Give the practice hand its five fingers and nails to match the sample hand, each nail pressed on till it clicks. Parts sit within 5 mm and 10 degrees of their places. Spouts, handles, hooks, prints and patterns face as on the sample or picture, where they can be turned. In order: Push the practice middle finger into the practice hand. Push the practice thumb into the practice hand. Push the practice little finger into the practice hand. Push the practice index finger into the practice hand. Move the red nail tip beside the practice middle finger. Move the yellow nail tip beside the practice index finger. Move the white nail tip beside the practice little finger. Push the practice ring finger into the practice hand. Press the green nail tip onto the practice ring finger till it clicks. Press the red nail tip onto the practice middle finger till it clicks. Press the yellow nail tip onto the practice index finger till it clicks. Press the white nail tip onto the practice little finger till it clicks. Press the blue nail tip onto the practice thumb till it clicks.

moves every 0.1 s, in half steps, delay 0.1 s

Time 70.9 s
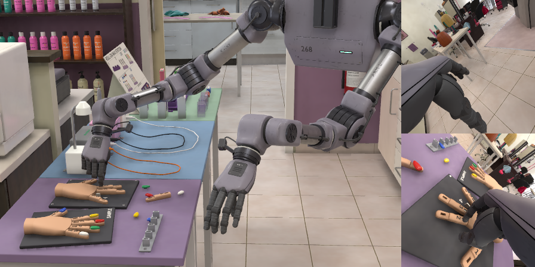C518 R418674692490599505488503401012t515527624i522565626m505544574r489540566l473537559e490610755 L509650564489599491548514587096t515512623i526395624m505394625r484394622l460398603e593619636

R508458499
R509452501i500499499
R507462502i499492498
R504480501i499491498
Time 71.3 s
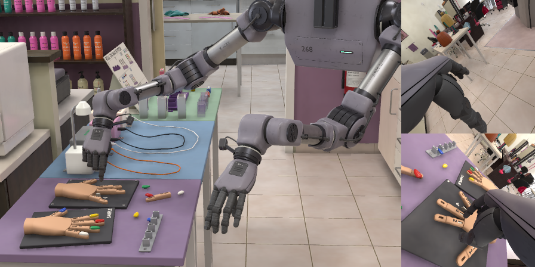C518 R419666692490599505488504401016t515527624i523573627m505544574r489540566l473537559e489604762 L509650564489599491548514587096t515512623i526395624m505394625r484394622l460398603e593619636

hold
hold
hold
hold
R500500500t500494501i501508501
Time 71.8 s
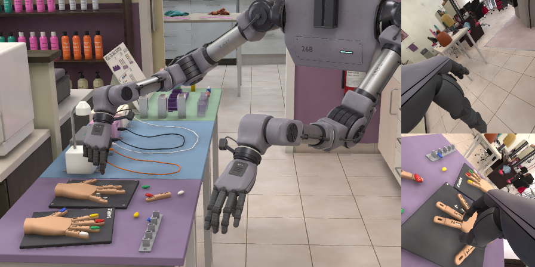C518 R419665692490599505488504401012t515527624i522566626m505544574r489540566l473537559e489603762 L509650564489599491548514587096t515512623i526395624m505394625r484394622l460398603e593619636

Rt500481502i502521502
Rt500469500i503532500
Rt500468498i503529498
Rt500478497i502518497
